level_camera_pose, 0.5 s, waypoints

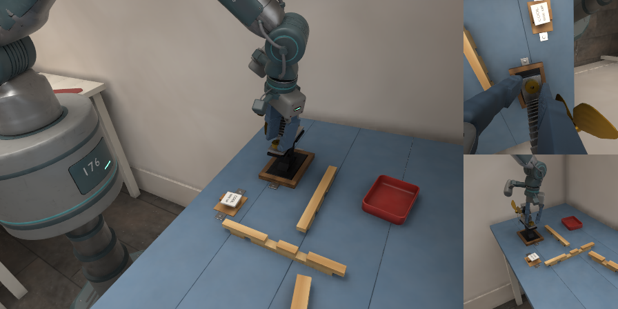R 55 405 636, -12 97 21, -49 -24 84, 34. Base. Camera 1340, -7 58 81, 99 12 0
R514601409488597521451476584034 B500500500

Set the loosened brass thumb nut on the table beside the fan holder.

R517602409509597523553476581034
